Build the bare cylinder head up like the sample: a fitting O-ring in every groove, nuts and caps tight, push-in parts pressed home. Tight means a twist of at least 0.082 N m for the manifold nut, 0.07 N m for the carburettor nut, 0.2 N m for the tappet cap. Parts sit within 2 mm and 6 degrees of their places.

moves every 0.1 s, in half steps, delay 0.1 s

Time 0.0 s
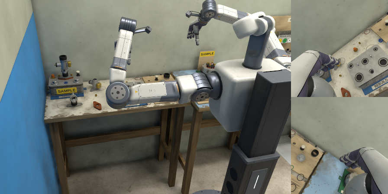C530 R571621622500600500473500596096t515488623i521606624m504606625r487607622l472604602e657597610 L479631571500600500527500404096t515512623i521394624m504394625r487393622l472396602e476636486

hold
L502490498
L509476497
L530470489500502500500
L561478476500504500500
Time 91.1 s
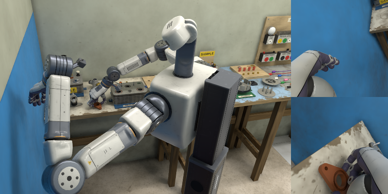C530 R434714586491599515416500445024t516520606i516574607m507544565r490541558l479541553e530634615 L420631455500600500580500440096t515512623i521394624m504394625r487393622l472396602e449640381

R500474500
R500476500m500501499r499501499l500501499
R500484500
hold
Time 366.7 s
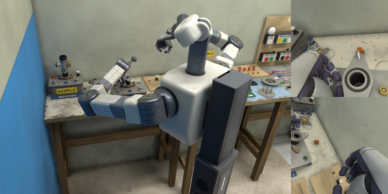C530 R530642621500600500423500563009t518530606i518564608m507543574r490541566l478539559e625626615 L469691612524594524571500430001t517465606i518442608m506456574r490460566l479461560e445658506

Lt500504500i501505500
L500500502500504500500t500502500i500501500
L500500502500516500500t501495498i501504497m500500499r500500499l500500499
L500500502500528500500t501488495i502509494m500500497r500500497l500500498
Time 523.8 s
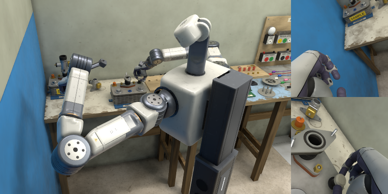C530 R496691625496600499429497570008t518530606i518563608m507545562r490543556l478542551e598636622 L433642488500600500565500424007t518469607i518437608m506457574r490460566l479461560e452631395

R500514500i503484491
R502518500500500498500t501514494
R502522500i503484492r500500499
R500526500m500500499
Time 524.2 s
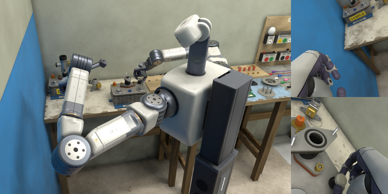C530 R496692626496600500429497570007t518531605i518562607m507545563r490543556l478542551e597635622 L433642487500600500565500424007t518469607i518437608m506457574r490460566l479461560e452631395

hold
hold
R500522498
hold
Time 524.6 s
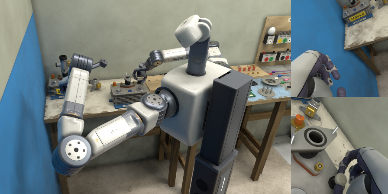C530 R496693626495600500429496571007t518531605i522562606m507545562r490543556l478542551e597636622 L433642487500600500565500424007t518469607i518437608m506457574r490460566l479461560e452631395

hold
hold
R500516498
R500512498
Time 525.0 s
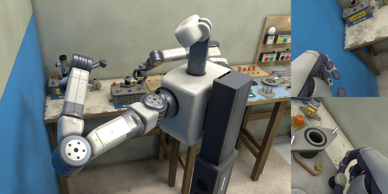C530 R496693626495600500429496571007t517532605i522562607m507545562r490543556l478542551e597636622 L433642487500600500565500424007t518469607i518437608m506457574r490460566l479461560e452631395

R498506498
R498502498t502510496i499487494
R498502498t500504498i499495498
Rt500499499i500500499
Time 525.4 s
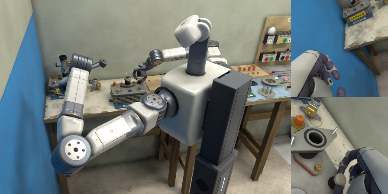C530 R496692626496600500429497570007t517531606i522562607m507545562r490543556l478542551e597635622 L433642488500600500565500424007t518469607i518437608m506457574r490460566l479461560e452631395

Rt500496501i501502500
R498504500500500500500t500494501i501504500
Rt500494501i499505500m500499505r500498504l500498504
Ri497505500m500498507r500499504l500499503
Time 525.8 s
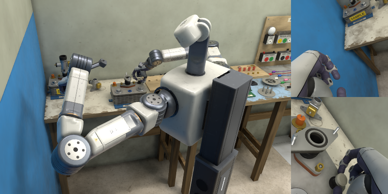C530 R496693625496600500429498570014t517527606i522566608m507545562r490543556l478542551e597635622 L433642488500600500565500424007t518469607i518437608m506457574r490460566l479461560e452631395

Rt500499500i496502500m500498508r500498507l501498506
R502498500m500500506r500500504l500500503
R502492500i498500500m500501505r500500503l500500503
R500484500r500500502l500500502
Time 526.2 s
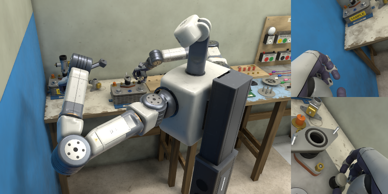C530 R496692625496600500429498570017t517525606i518569607m507543572r490541563l478540557e597635622 L433642488500600500565500424007t518469607i518437608m506457574r490460566l479461560e452631395

R500472500i499500500r500500502
R500466500
R502466500r500500502l501500501
R502474500r500499501
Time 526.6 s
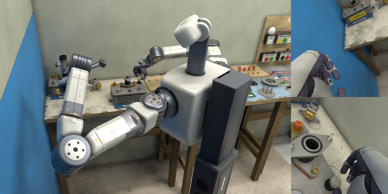C530 R496687625496600500429497570017t517525606i517569607m507544574r490541565l478540558e598634622 L433642488500600500565500424007t518469607i518437608m506457574r490460566l479461560e452631395

R500484500r500499501
hold
Rl500499501
hold
hold
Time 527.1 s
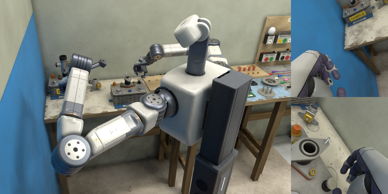C530 R496684625496600500429497570017t517525606i517569607m507544574r490540566l479539560e598633622 L433642488500600500565500424007t518469607i518437608m506457574r490460566l479461560e452631395

R500488500
R500474500
R500454500
R502444500e502472498
R500434500 Le500500500
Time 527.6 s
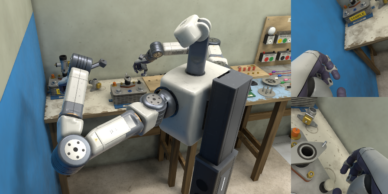C530 R496678625496600500429497570017t517525606i517569607m507544574r490540566l479539560e598629622 L433642488500600500565500424007t518469607i518437608m506457574r490460566l479461560e452631395

R500436500
R498446500
R500466500
R500480500
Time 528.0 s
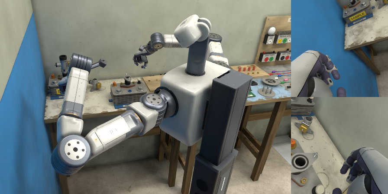C530 R496667625496600500429497570017t517525606i517569607m507544574r490540566l479539560e598625622 L433642488500600500565500424007t518469607i518437608m506457574r490460566l479461560e452631395

hold
hold
hold
B499499504
B498497517
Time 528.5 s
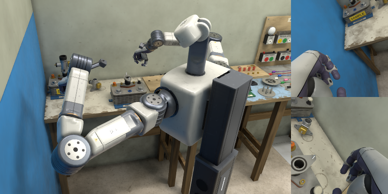C530 R496665625496600500429497570017t517525606i517569607m507544574r490540566l479539560e598624622 L433642488500600500565500424007t518469607i518437608m506457574r490460566l479461560e452631395

B496493534
B494489549
B492487559
R502498500 B490487564
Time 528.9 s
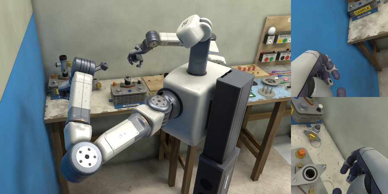C530 R486665620496600499423498563017t517525606i517569607m507544574r490540566l479539560e588624626 L436642477500600500572500431007t518469607i518437608m506457574r490460566l479461560e464631386

B489487566
B490489560
B492491548
B494494535
